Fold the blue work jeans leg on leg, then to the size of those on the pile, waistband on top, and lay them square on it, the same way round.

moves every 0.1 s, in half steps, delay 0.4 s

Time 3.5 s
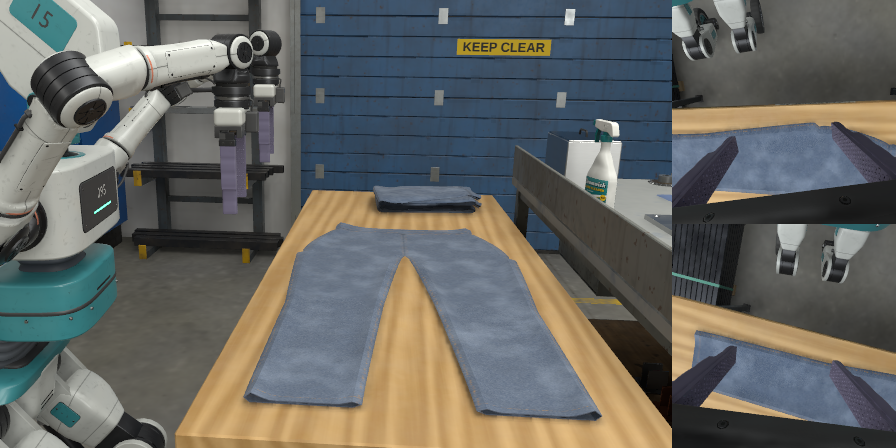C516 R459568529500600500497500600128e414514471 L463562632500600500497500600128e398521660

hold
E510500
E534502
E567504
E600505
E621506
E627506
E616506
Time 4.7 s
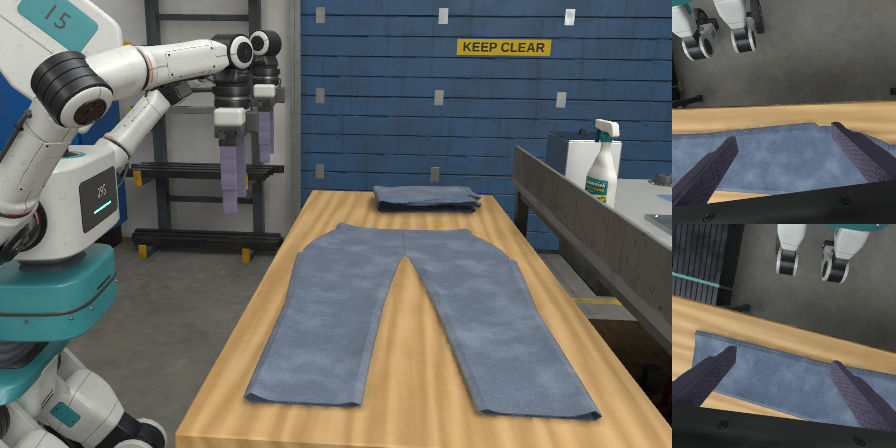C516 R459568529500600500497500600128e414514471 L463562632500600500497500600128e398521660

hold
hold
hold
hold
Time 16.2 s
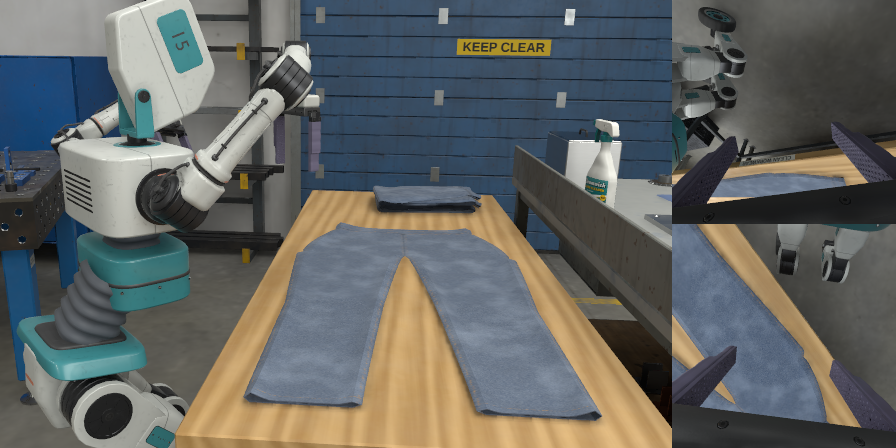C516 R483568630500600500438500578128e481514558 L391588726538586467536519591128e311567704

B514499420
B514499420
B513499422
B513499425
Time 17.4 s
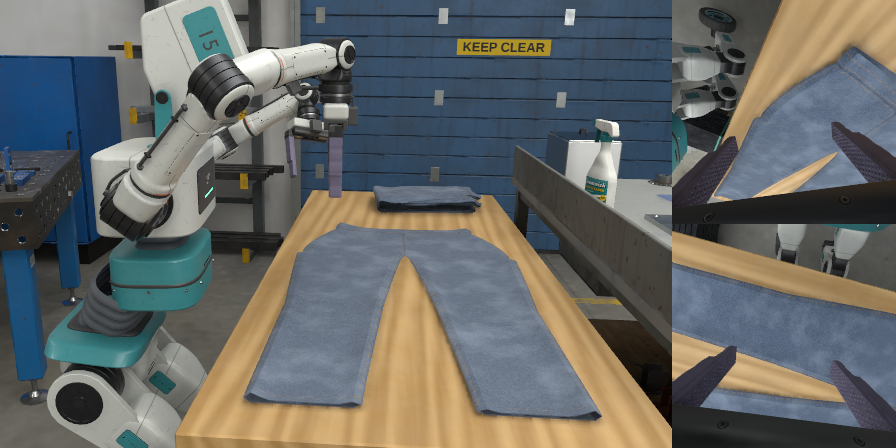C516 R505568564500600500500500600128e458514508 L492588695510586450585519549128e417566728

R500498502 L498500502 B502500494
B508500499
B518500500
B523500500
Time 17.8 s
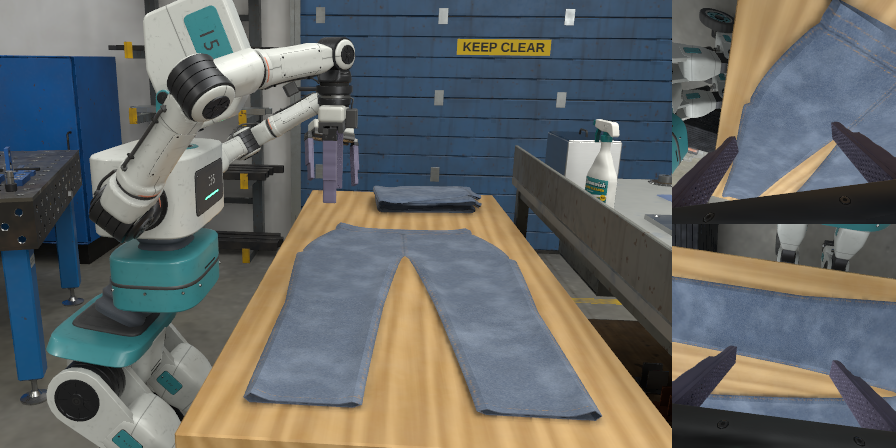C516 R504568553500600500509500600128e452514502 L504588686505586450589519541128e435566725

R504504500 B517500500
hold
hold
hold
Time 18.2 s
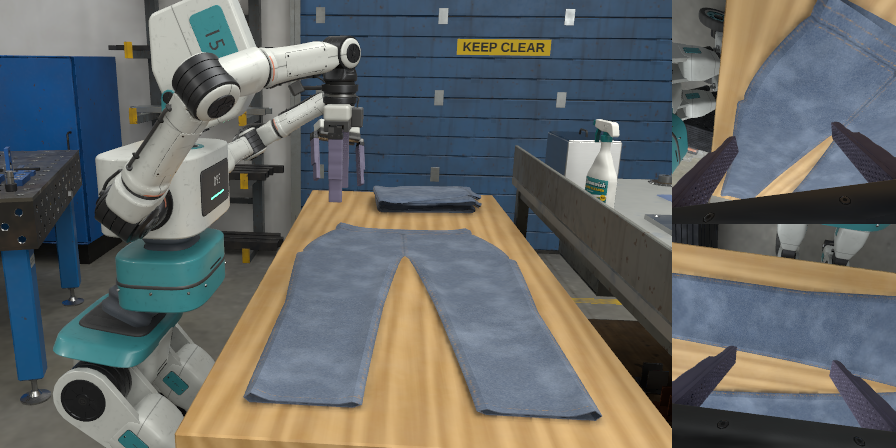C516 R509568553500600500510500600128e455514501 L509588685505586450590519541128e440567724

hold
hold
hold
E500496
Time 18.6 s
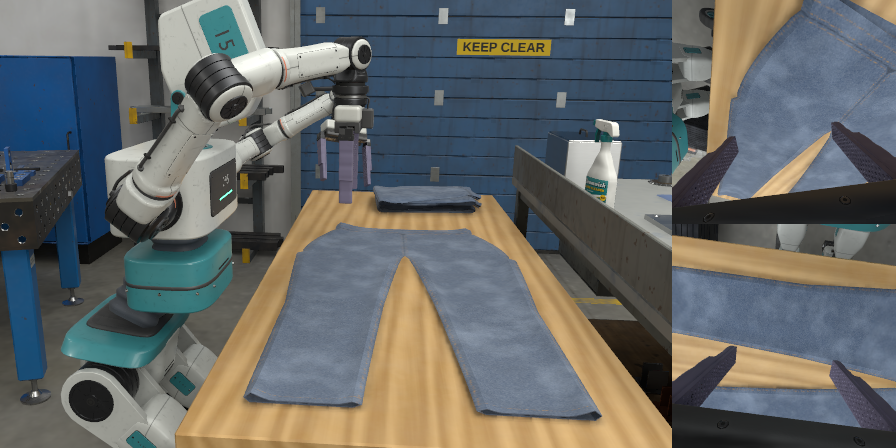C516 R511568552500600500510500600128e459514501 L512588684505586450590519540128e444567724

E500478
E500449
E500421
E500407
E500415
E500442
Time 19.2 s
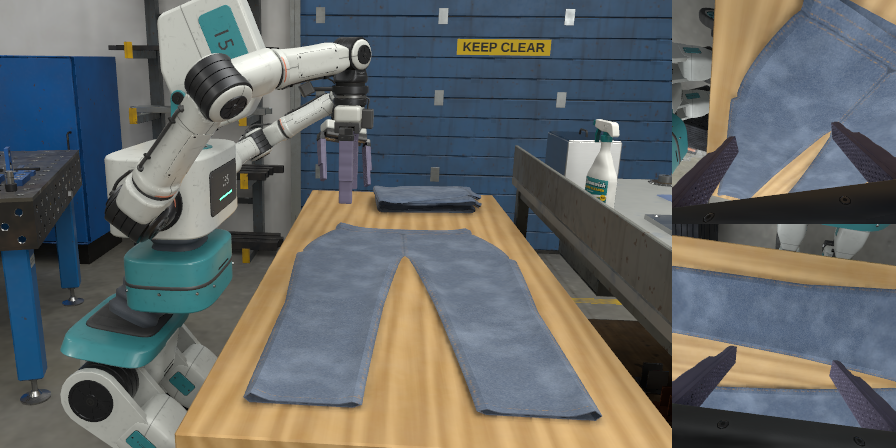C516 R512568552500600500510500600128e459514501 L512588684505586450589519540128e444567724

hold
hold
hold
hold
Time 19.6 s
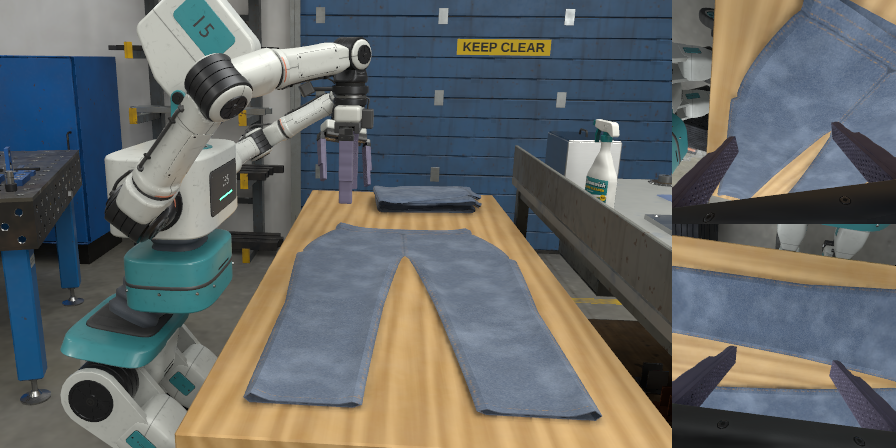C516 R512568552500600500510500599128e459514500 L512588684505586450589519540128e444567724

hold
hold
R507502493500514496500 L508502499500496500500
R517504486499530492497 L516502500500494498497
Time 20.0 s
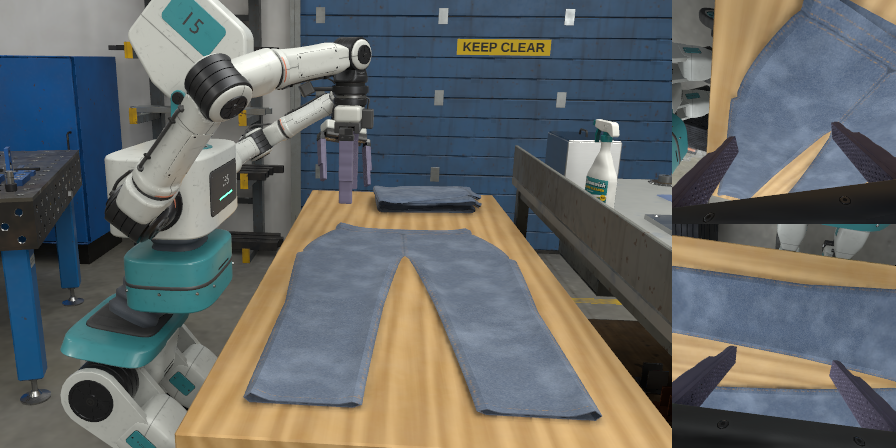C516 R512568552500600500510500599128e459514500 L512588684505586450589519540128e444567724

R520504482501536492500 L522504500500492498500
R522504482501536492500 L524504500502490498495
R524504479501536490500 L526504499502488498500
R526504477501534490496e488492497 L528504499500488496500
R526506475501534492500 L530506499500488496500
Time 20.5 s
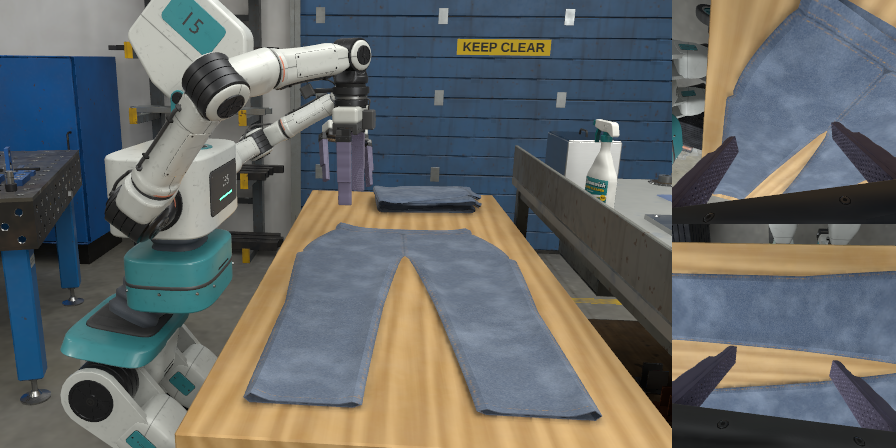C516 R514569550503600500524500597128e458514500 L515588684507586450588518543128e444566723

R528506475503536492497 L532506501502486496495
R531508473503536490500 L534506501502486496500
R533508471503534490500 L536506498500486496500
R533508473505534489500 L538508498500484496500
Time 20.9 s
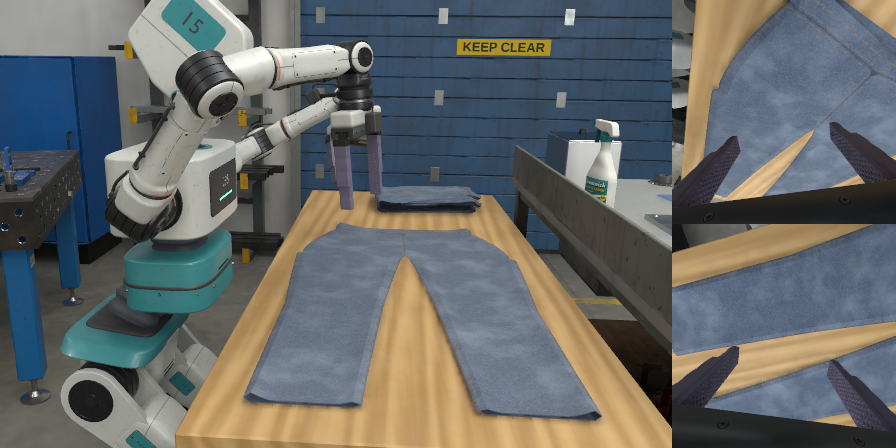C516 R519570546510599499549496587121e456513498 L520589684513586451585516551123e446566723

R533510471505534489495e504514481 L538508500502484496495
R535510468505534489500 L538506500502484496500
R537512466507534491497 L540506500500482496497
R537512466507534489500e507512485 L542508500501482494500
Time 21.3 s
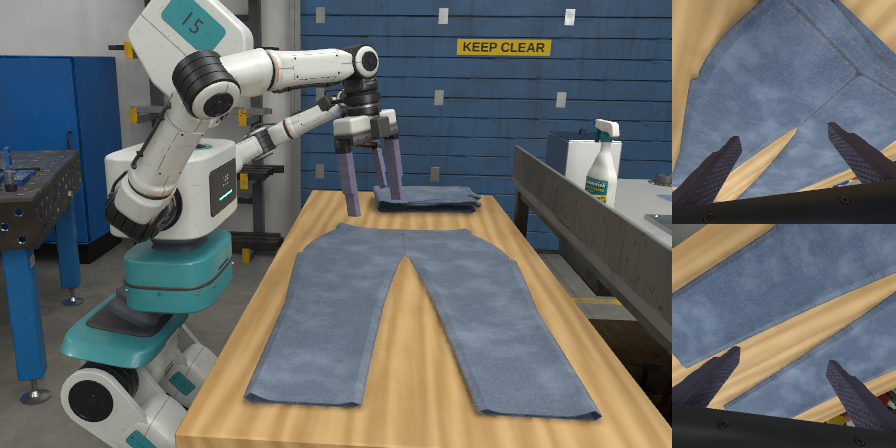C516 R526571540516599498570490571118e455513497 L528591684520586453579514560118e447566723

R537514466507534489496e510518481 L544510500501482494496
R539516466507534489500 L544510500501482494500
R541516464507534489497 L544510502500480496497
R541514464509534489500e509518487 L544510502500480496500
